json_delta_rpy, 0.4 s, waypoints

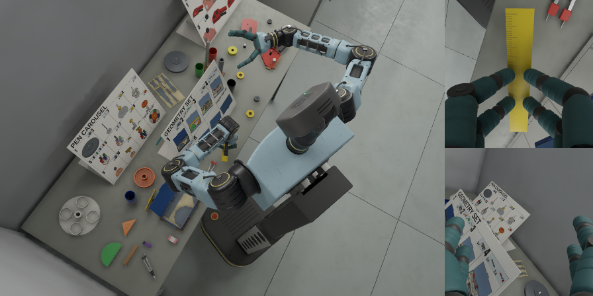R 521 -199 393, 35 93 -8, 87 -29 41, 112, tips 19 -66 131, 19 66 131, -19 66 131, -19 -66 131. L 310 -18 68, 0 -8 -100, 68 73 -5, 8, tips 19 12 131, 19 -12 131, -19 -12 131, -19 12 131. Base. Camera -39 460 1560, 21 -28 -93, -62 -78 9

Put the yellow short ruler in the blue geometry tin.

{"right": {"position": {"x": -0.1, "y": -0.3, "z": -0.2}}, "left": {"position": {"x": -23.2, "y": 47.6, "z": 15.1}, "rotation": {"roll": -5.9, "pitch": 1.3, "yaw": 31.2}, "grip": 0.00, "thumb": {"thumb_x": 0.0, "thumb_y": -8.3, "thumb_z": -3.3}, "index": {"index_x": 0.0, "index_y": 13.8, "index_z": -6.5}, "middle": {"middle_x": 0.0, "middle_y": 13.9, "middle_z": -6.5}, "ring": {"ring_x": 0.0, "ring_y": -14.1, "ring_z": -6.2}}, "base": {"forward": 0.0, "left": -0.1, "turn_left": 0.0}}
